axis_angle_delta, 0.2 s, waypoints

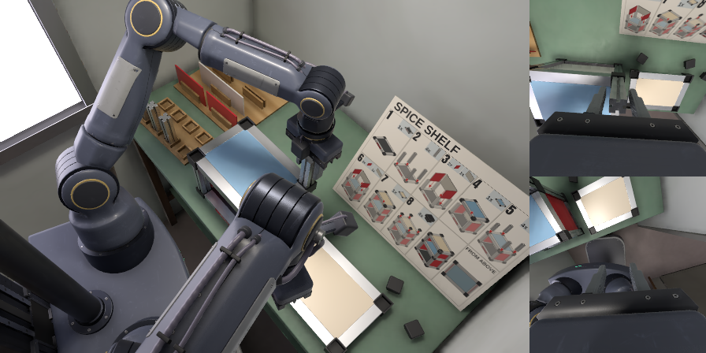R 303 -171 1145, 0 0 -100, 1 -100 0, 42. L 495 66 1016, 1 0 -100, 27 -96 0, 42. Base. Camera 211 -342 1746, 22 49 -85, 92 -40 0

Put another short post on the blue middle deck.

right position: 0.0 0.0 0.0
left position: 0.0 0.0 1.1
base: 0.0 0.0 0.0
